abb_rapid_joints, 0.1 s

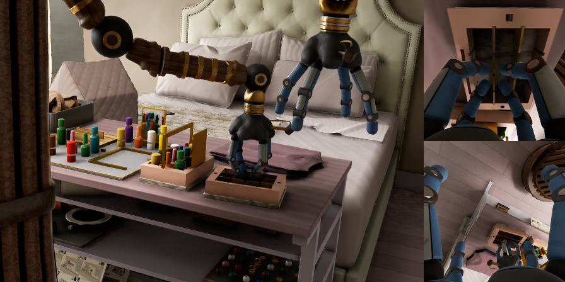R joints 102 71 -107 127 65 -89 -62, 414 -502 326, 0 0 -100, 0 100 0, 195, tips 0 -110 179, 109 0 179, 0 109 179, -109 0 179. L joints -34 33 -7 50 4 -83 109, 627 -176 66, -1 0 -100, -35 -94 0, 30, tips 0 25 178, 24 -1 178, 1 -24 177, -24 0 177. Torso joints 616. Base. Camera -594 -1002 553, 76 60 -26, 63 -77 6
T_ROB_R: MoveAbsJ [102.5,70.8,-106.6,127.4,64.7,-89.1,-62.1], vmax, fine, tool0;
T_ROB_R: g_MoveTo 195.4;
T_ROB_R: Set_thumb [0.0,-109.6,178.9];
T_ROB_R: Set_index [109.4,0.0,179.0];
T_ROB_R: Set_middle [0.0,109.4,179.0];
T_ROB_R: Set_ring [-109.4,0.0,179.0];
T_ROB_L: MoveAbsJ [-33.6,33.4,-7.4,49.8,4.4,-83.2,108.7], vmax, fine, tool0;
T_ROB_L: g_MoveTo 29.9;
T_ROB_L: Set_thumb [0.0,25.3,177.7];
T_ROB_L: Set_index [23.8,-0.5,177.6];
T_ROB_L: Set_middle [0.7,-24.2,177.2];
T_ROB_L: Set_ring [-24.2,0.2,177.4];
Set_torso [615.9];
Set_base [0.0,0.0,0.0];

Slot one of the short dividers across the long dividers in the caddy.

T_ROB_L: MoveAbsJ [-33.3,32.3,-7.2,56.8,4.2,-89.2,108.8], vmax, fine, tool0;
T_ROB_L: g_MoveTo 36.9;
T_ROB_L: Set_thumb [0.0,28.0,178.3];
T_ROB_L: Set_index [28.1,0.2,178.4];
T_ROB_L: Set_middle [0.0,-28.3,178.7];
T_ROB_L: Set_ring [-28.7,-0.1,178.7];
Set_base [0.0,0.1,0.0];
